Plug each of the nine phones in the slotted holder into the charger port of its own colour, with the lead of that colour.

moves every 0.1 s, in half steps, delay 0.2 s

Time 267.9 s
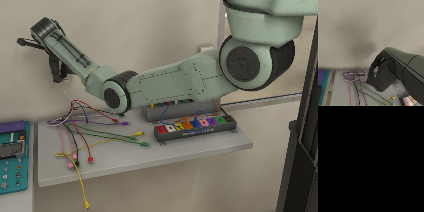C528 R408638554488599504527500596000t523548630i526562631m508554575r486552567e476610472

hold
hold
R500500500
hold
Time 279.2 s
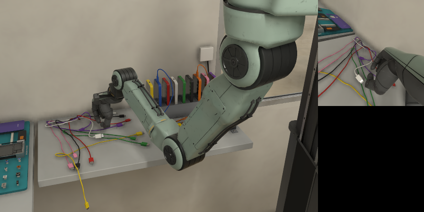C528 R443681546489599494450500586006t522538629i524575631m508553590r486548580e517650461

R497496476501542499500
R496498483500528497500
R497500489499516499500
R500500494500508500500
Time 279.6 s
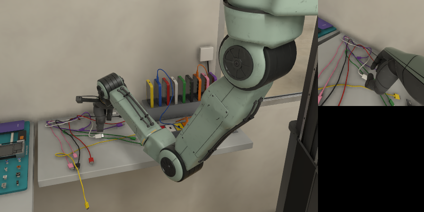C528 R442680540487599499483499599006t522538629i524575631m508553590r486548580e514653453

hold
hold
hold
R493506499
R487514497
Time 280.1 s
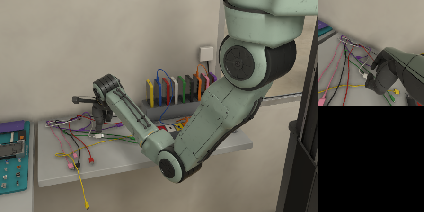C528 R442680539487599499489499599006t522538629i524575631m508553590r486548580e513653451

R481524497
R477534496
R480534496499500499500
R487528497
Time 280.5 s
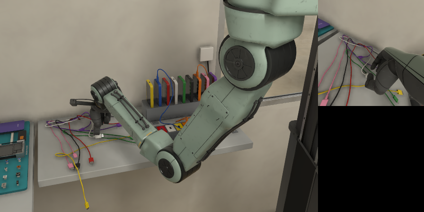C528 R439684538487599499488500599006t522538629i524575631m508553590r486548580e512653451

R496518499
R500512500
hold
hold
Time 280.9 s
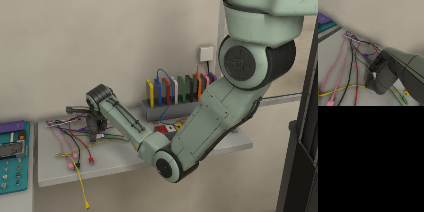C528 R436690538488599498488501599006t522538629i524575631m508553590r486548580e511652451

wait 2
Rt500503500i501496500
Rt500505500i501495500
Ri501495500
Rt500503500i501495500
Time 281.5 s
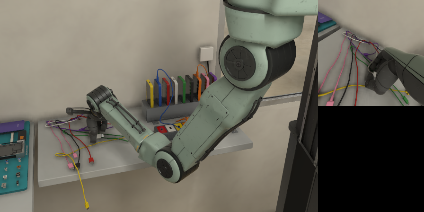C528 R436691538488599498488500599005t522539629i524574631m508553590r486548580e512652451

Rt500503500i500495500
Rt500503500i500495500
Rt500504500i500495500
Rt500504500
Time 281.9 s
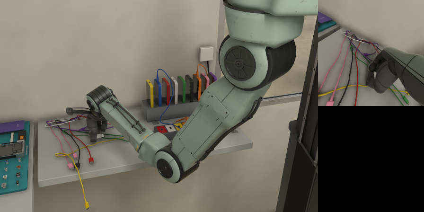C528 R436691538488599498488500599000t522544629i525567631m508553590r486548580e512652451

Rt500504500i501495499
Rt500505499i501495498
Rt500505499
Rt500506496i501493496m500500499r500500499
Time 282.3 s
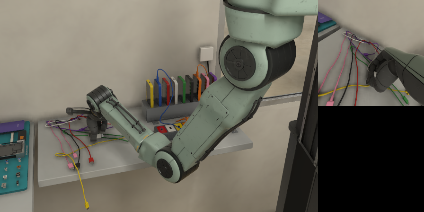C528 R436691538488599498488500599000t522547630i525564632m508553590r486548580e512652451

Rt503518489i504483488m500500496r500500497
Rt505528480i507474478r500500496
Rt505530477i507472475m500500496
Rt505530477m500500496r500500496
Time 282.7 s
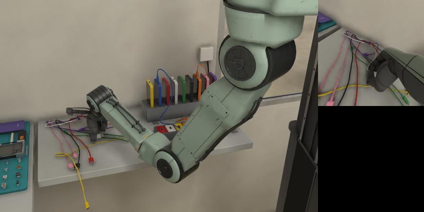C528 R436690538488599498488500599000t523548630i525563632m508553588r486548579e512652451

R501496499t505528479i507473477m500500496
R501488499t504525482i506476481m500500496r500500497
R500480500t503521486i505479485m500500496r500501497
R500470500t502517489i504483488r500501497
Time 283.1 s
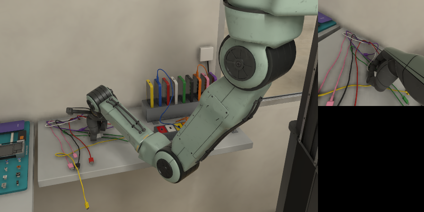C528 R436690538488599498488500599000t523549629i525562631m508553583r486548574e512652451

R500474500t502515491i503485490m500500497r500501497
R500488500m500500497r500501497
R500498500m500500497r500501497
Rm500501497r500501498
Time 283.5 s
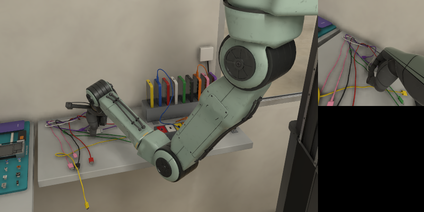C528 R436685538488599498489500599000t523549629i525563632m508553579r486549571e511652452

Rr500502499
hold
hold
hold
R491498495500504500500
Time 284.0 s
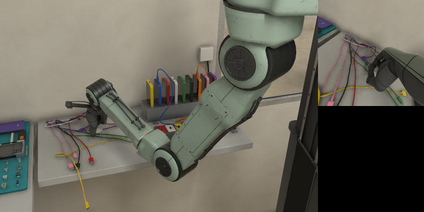C528 R436685538488599498488500599000t523549630i526563632m508554575r486552568e511652452

R482494490500508500500
R472490480500512500500
R460488473500520500500
R447484463501528499500t502517489i503483488
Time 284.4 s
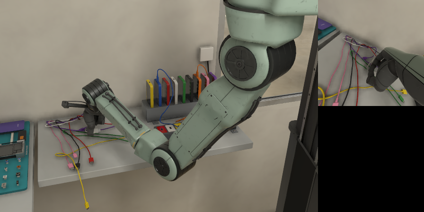C528 R434684536488599499493500600000t523549630i526563632m508554575r486552568e509651452

R439486454501532499500t503520487i504481486
R435488450500534500500t503523484i504478483
R436492449500534500500t504525482i506476481
R446494452500532500500t505527480i507474478
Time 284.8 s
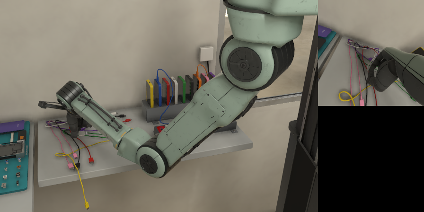C528 R422681528488599502515500599000t523549630i525563632m508554575r486552568e499647450

R458496463500526500500t505530477i507472475
R470498473500518500500
R483498483499510499500
R494498492499504499500
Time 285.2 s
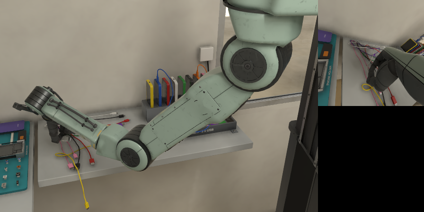C528 R411680518488599505536500593000t523549629i525563632m508554575r486552568e487639447

R499498499t505528479i507473477
Rt504525482i506476481m500501499r500501498
Rt503521485i505479484m500501497r500501497
Rt502517489i504483488
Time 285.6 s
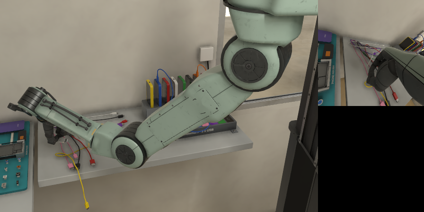C528 R409680517489599505540500592000t523549629i525563632m508554575r486552568e484637447

Rt502515491i503485490m500500499r500500499
R508502500m500499502r500500501
R521502500
R540502501
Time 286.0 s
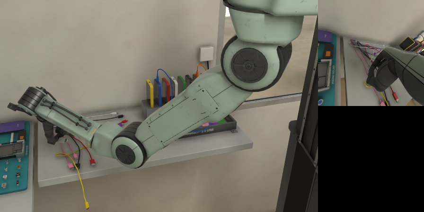C528 R409680517489599505539500592000t523549630i525563632m508555573r486552565e484637447

R555504501t502516490i503484489m500500501r500500501
R567508503t502517489i503483488
R572512503t503520486i504480485m500500501r500499501
R571516504500498500500t503523484i505478483
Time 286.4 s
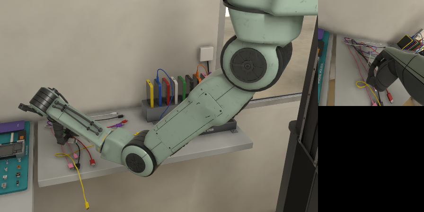C528 R419680517489599505539500592000t523549630i525563632m508554575r486552566e490642446

R563520505500496500500t504526482i506475480
R554522505500496500500t505528479i507473477
R544522504500496500500t505530477i507472475
R533524505501496499500t505528479i507473477
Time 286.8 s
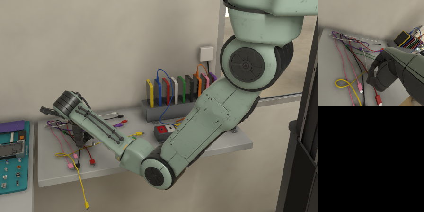C528 R434684518488599505537500593000t523549630i525563632m508554576r486552567e503651443

R523524504500496497500t504526481i506475480
R516520503t503522484i505478483m500501498r500501498
R511516502500498500500t502519488i504481487
R507510501t502515491i503485490
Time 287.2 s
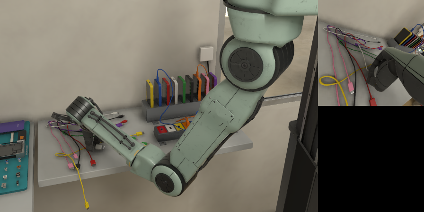C528 R441689519489599504534500594000t523549629i525563632m508554576r486552567e510655441

R503506500r500500501
Rm500499501
R501504499
Ri503484489m500499502
